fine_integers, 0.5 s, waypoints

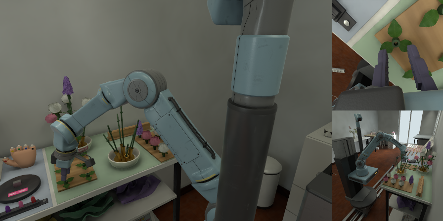R 528 334 54, 10 18 -98, 87 -50 0, 28. Base. Camera -179 392 534, 76 -55 -35, -59 -81 0
52798,33436,5356,-26152,-15146,-2707,2800,0,0,0

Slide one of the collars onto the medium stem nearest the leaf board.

53710,33530,2868,-26140,-15158,-2743,2800,2,23,0
